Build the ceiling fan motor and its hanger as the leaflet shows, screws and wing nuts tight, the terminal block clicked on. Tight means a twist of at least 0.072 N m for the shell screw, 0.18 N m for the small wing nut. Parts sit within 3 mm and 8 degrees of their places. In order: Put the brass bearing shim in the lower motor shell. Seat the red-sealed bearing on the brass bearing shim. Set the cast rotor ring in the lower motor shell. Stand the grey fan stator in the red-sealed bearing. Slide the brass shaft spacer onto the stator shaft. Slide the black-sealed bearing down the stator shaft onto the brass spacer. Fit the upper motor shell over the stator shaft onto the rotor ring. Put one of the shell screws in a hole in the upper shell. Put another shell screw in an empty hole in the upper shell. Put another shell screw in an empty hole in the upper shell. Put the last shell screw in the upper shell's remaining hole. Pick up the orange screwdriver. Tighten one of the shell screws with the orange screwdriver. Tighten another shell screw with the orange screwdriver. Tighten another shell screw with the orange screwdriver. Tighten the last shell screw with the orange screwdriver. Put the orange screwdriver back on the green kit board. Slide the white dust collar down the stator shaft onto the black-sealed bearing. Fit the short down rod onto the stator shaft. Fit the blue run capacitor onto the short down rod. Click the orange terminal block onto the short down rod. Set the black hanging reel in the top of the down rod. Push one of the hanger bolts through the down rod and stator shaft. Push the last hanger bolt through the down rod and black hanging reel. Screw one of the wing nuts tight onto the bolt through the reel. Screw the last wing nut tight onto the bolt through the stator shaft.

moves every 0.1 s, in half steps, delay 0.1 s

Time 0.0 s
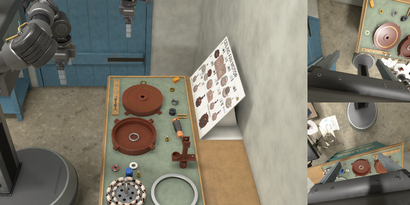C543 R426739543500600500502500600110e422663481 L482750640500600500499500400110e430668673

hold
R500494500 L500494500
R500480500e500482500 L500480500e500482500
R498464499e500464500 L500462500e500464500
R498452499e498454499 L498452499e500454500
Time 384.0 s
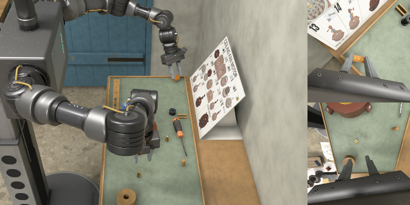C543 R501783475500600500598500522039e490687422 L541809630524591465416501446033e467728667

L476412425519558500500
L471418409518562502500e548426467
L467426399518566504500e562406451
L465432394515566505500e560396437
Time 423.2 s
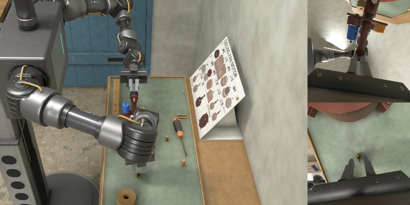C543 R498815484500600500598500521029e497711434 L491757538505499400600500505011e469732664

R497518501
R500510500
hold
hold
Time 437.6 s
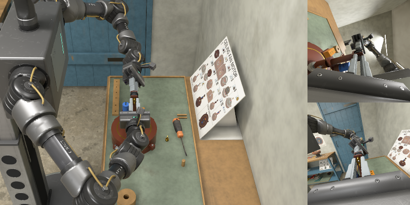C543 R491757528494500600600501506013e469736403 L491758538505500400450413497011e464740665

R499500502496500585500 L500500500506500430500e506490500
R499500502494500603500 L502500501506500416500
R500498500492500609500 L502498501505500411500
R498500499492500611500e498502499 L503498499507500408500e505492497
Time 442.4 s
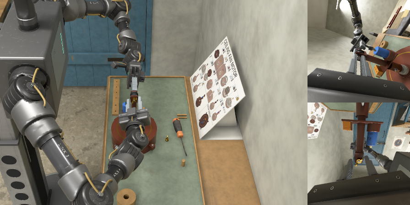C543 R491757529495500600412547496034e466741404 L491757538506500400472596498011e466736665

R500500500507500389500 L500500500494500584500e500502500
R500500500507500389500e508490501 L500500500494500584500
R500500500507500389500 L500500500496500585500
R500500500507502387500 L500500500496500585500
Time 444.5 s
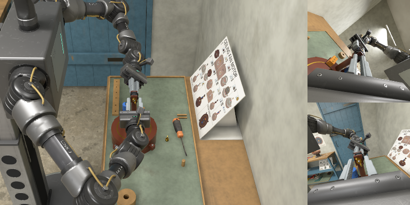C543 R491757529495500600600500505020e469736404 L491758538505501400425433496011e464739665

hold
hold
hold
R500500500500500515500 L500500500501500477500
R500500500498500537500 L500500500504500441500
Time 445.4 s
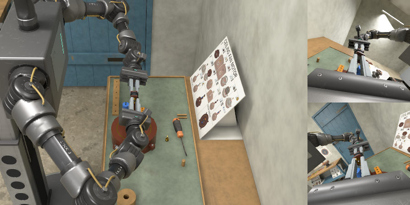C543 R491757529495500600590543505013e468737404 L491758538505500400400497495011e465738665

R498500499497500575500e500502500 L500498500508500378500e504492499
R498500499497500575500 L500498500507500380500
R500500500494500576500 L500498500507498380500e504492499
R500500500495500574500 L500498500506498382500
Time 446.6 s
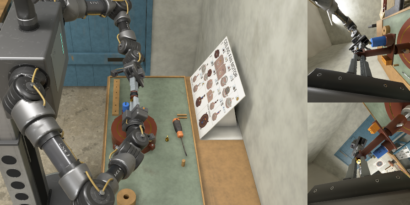C543 R491758529495500600430572497013e466741404 L491757538506499400539592501011e467735664

R500498500494500618500
R500498500493500620500
R500498500493500620500
R502498501493500620500e497504501
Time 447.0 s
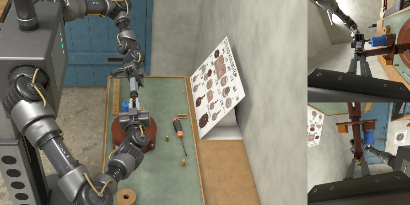C543 R491758529495500600400492495013e465743404 L491757538506499400538592501011e467735664

R502498501493500620500
R502498501493500620500
R500500500493502611500e496506501
R500500500495502601500
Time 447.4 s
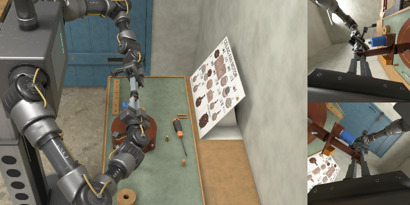C543 R491757529494501600442419497013e464744404 L491757538506499400538592501011e467735664

R500500500496502572500
R500500500499500535500
hold
hold
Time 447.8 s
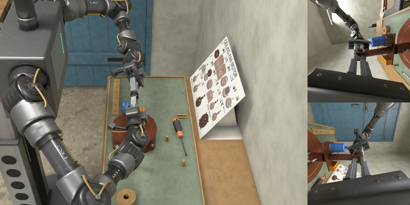C543 R491757529494500600479402499013e464745404 L491757538506499400538592501011e467735664

hold
hold
R500500500499502502522 L496502499501502498511
hold
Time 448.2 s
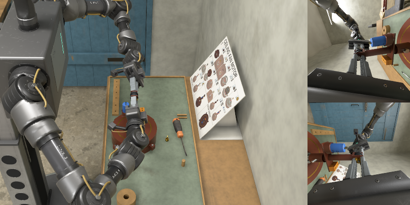C543 R491757529495500600479402499013e464745404 L491757538506499400539592501011e467735664

R500500500499500502500
R500500500 L500498500
hold
hold
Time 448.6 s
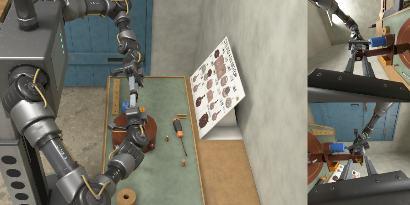C543 R491757529495500600480402499035e464744404 L491757538505499400539592501022e467735664

R501500498 L499500502
R501500492 L499500508
R500500479499500497500 L500500519499498502500
R503502463496500494500 L500500532498498512500
R511506453487498487500 L499504542498500527500
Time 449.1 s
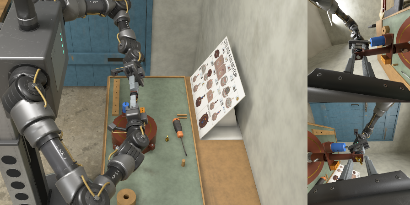C543 R492758526495501600479402500035e462742401 L491757541506499400538593501022e465734667

R526522458470496476500 L497512543495500553500
R540540473457494465500 L498520539494500576500e474500521
R554556496448490460500e563442527 L500530532493502592500e481506513
R560564515442486458500 L501536523493502599500e486514504
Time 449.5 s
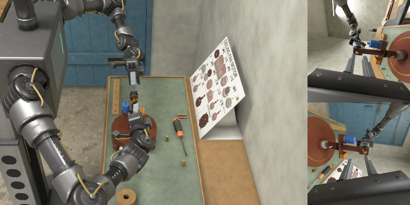C543 R498764519494525597460411521035e468732401 L490760549506499400495600498022e459734672

R562566524438480457500 L499542516494502603500
R556566529440476459500 L498544512495502601500
R553564530439472461500 L498544508494500603500
R552566529438470463500 L498546506494500603500e492526493
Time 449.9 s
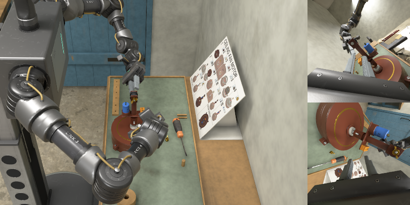C543 R510778524494565576432442545035e488721419 L490769552506499400428569495022e456739672

R549566531439466468500 L499546502494500603500e494524492
R546568527439464474500 L500546500494502603500e495528488
R543570524438460478500 L499546497494502603500e494532486
R535572522439460480500 L500544494494500603500e494532486
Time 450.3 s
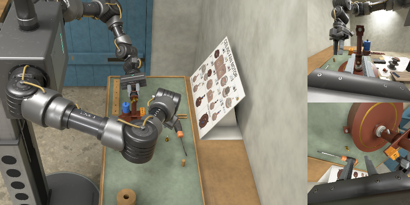C543 R521792529497592539411479541035e502711452 L490779553506500400400500494022e455746669

R527572515445464487500 L500542487494500603500
R518568508454470492500 L500540481495500601500
R510552503472482495500 L500530475496500589500
R502534501486492498500 L501522471497500575500
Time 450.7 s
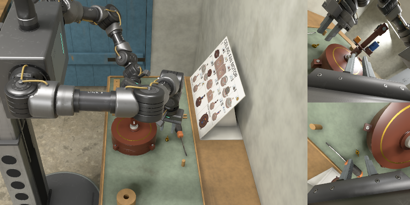C543 R527806532499600503402499521035e504711481 L490788550506500400426432496022e454753665

R498518499 L500512475499500550500
L501504484498500525500
L500500494499500508500
hold
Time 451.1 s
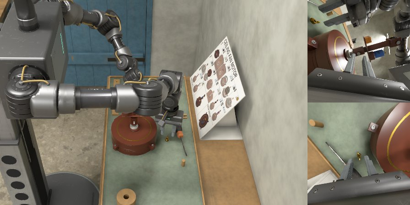C543 R527809532500600500402500520035e503713483 L490790546505500400451413497022e454756662

R498500499500498500500
hold
hold
R500500500
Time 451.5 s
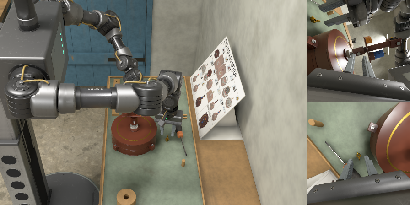C543 R527809532500600500402500519035e503713483 L490790546505500400451413497022e454756662

R500502500500502500492 L501500498
R500506500 L500500494501500498500
R500514500 L500500487500500494500e511498491
R500524500 L502500480501500490500
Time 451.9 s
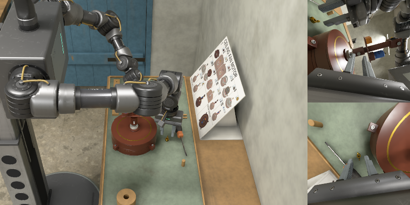C543 R527810532500600500402500519027e503714483 L490790545505500400450413497022e455756661

R501532498 L504500476501500490500
R499534497 L502500475500500494500
R498528499 L500500479499500496500
R500516500 L500500485
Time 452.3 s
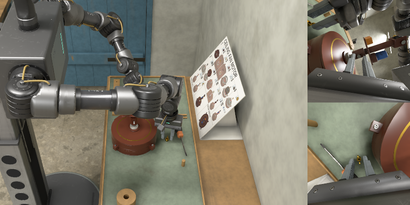C543 R527817531500600500402500519027e502718485 L491790540505500400445417497022e458757658

R500510500 L499500491
L499500496
hold
hold
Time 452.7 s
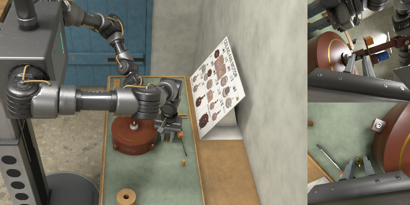C543 R527819532500600500402500519027e502719485 L491790538505500400444417497022e458758657

hold
hold
R500500500500500500473 L500498500500500500478
hold
L500500500
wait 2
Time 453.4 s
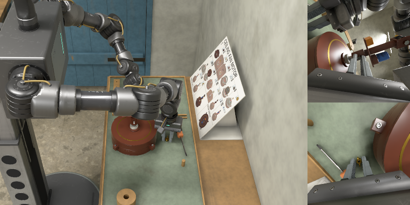C543 R527819532500600500402500519014e502719485 L491790538505500400444417497011e458758657

hold
R500498500 L498500499501500503500
R500492500 L498500499501500511500
R501486498503498499500 L500500500500500515500
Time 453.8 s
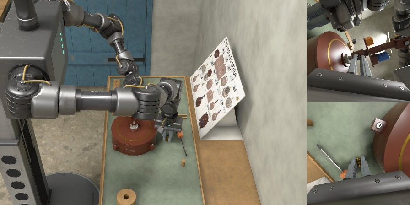C543 R527818532500600500402500519013e502719485 L491790538505500400447415497010e458758657

R501476496506490500500e507476477 L500500500499500510500
R502470492511476499500e510470463
R503468484520456498500e509468432
R501468477529440495500e508472404
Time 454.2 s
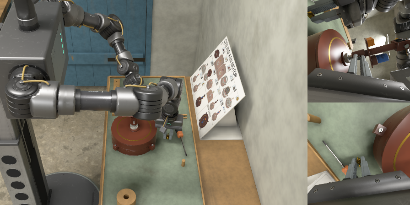C543 R527813530500600508400500501013e504713476 L491790539505500400451413497010e458758657

R497468472535430490500e502472389
R491472468538424487500
R487474469538424481500
R481476469538424474500
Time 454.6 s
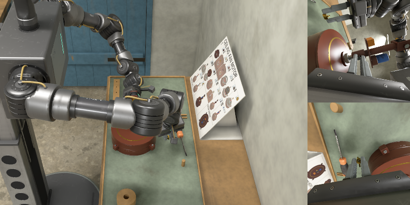C543 R526806524499594533414516452013e503709453 L491790538505500400451413497010e458758657

R477478467540426469500
R474478469540430467500
R472480470539432462500e462504408
R469482471539436456500
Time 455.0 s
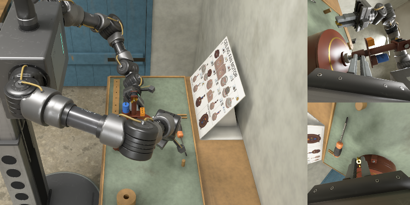C543 R520802517497582557456551426013e496710432 L491790538505500400451413497010e458758657

R467482472539438450500
R467482472540444448500
R464482474539446445500
R462482475540450441500e448542435
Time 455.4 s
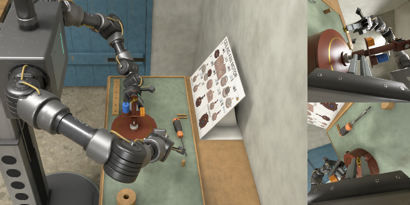C543 R513798512497564577512577437013e487714416 L491790538505500400451413497010e458758657

R459482478542454436500e448542441
R457484482540460433500
R456484488541464431500
R453484495542468429500
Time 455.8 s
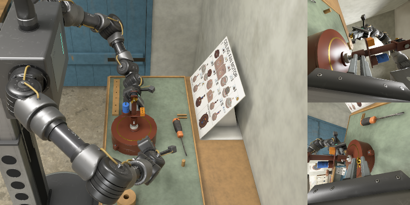C543 R504794508496540591564571471013e477722406 L491790538505500400451413497010e458758657

R455486504540474427500
R458488514540480427500e471556493
R462490526540484427500e479562506
R468490534537488430500
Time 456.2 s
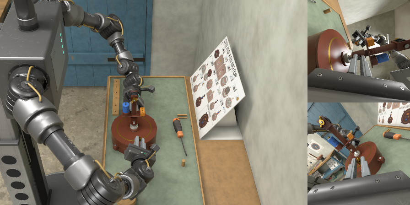C543 R495791510496514599595530500013e471733404 L491790538505500400451413497010e458758657

R477492539528494446500
R486494537520498464500
R493498529511500480500
R498500518
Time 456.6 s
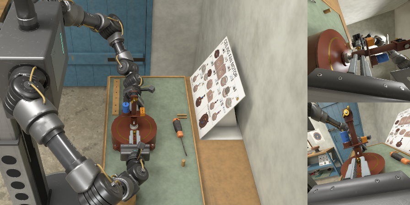C543 R492790518495501600600500505013e472741409 L491790538505500400451413497010e458758657

R499500508
hold
hold
hold
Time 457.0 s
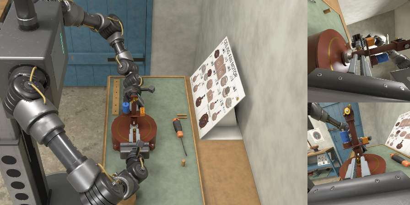C543 R492790519495501600600500505013e472741410 L491790538505500400451413497010e458758657

hold
hold
hold
hold
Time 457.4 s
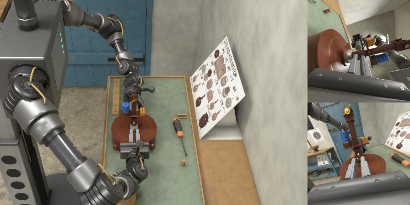C543 R492790519495501600600500505013e472741410 L491790538505500400451413497010e458758657

hold
R499500502
R499498504
R498498506
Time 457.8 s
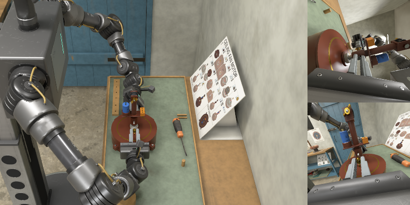C543 R492790519495501600600500505013e472741410 L491790538505500400451413497010e458758657

R499498508502498501500
R499498510
R498498512
R498498512
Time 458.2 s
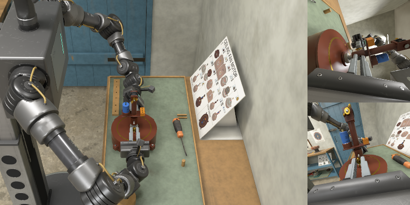C543 R492790521494500600600501506013e473742411 L491790538505500400451413497010e458758657

R498498512
R499500510
R499500510
R499500510
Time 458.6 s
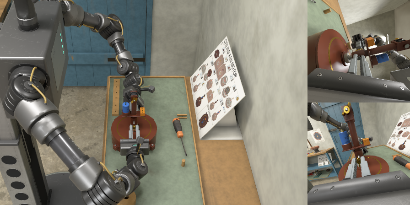C543 R491790523494500600600501506013e474742412 L491790538505500400451413497010e458758657

R499500510
R499500510
R498500512
R498500512
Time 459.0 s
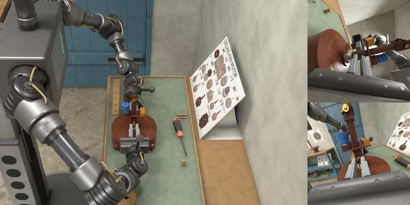C543 R491790526494500600600500506013e475743414 L491790538505500400451413497010e458758657

R501500511
R501500509
R499500508
R498500508
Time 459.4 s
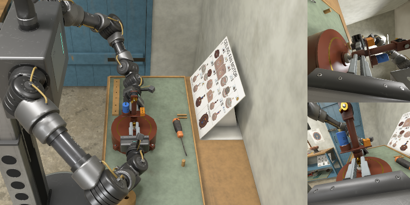C543 R491790528494500600600501506013e475744415 L491790538505500400451413497010e458758657

hold
R499498502
hold
hold
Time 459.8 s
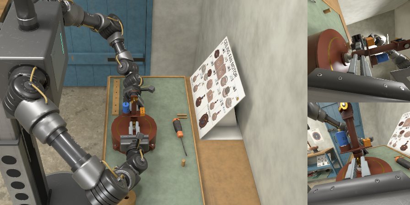C543 R491790528495500600600501505013e475744415 L491790538505500400451413497010e457758657

hold
hold
hold
hold
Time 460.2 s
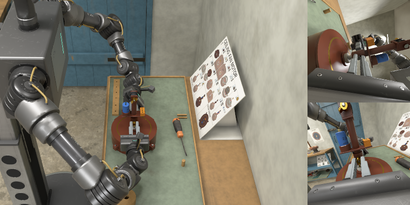C543 R491790528495500600600501505013e475744415 L491790538505500400451413497010e457758657

hold
hold
hold
hold
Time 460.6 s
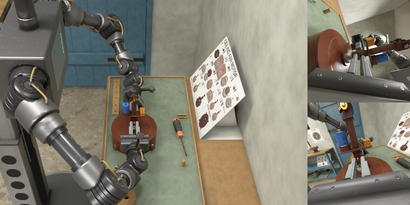C543 R491790528495500600600500505013e475744415 L491790538505500400451413498010e457758657

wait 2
R499500502501500504500 L501500498501500496500
R499500502500500534500 L501500498503500472500
R499500502497500568500e495506496 L501500498503500444500
R499498502495500593500 L501500498504500423500
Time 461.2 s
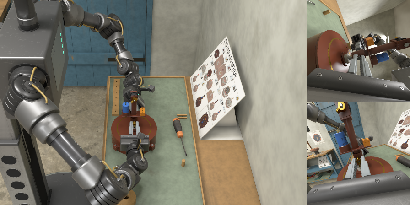C543 R491790528495500600598517505013e475745415 L491790538505500400439421497010e458757657

R501500503493500607500 L501500498505500413500e516488497
R501500503495500614500 L501500498507500408500
R500500500495500614500 L501500498507500406500
R500500500495500612500e487514496 L501500498507500408500
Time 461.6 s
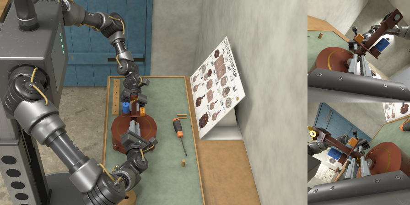C543 R492790528495500600558581503013e471747413 L491790539505500400404472495010e461755657

R499500502495500612500 L501500498505500407500
R499500502493500611500 L501500498505500407500e516486495
R497500501495500612500 L501500498505500407500
R497500501495500612500 L501500498507498408500
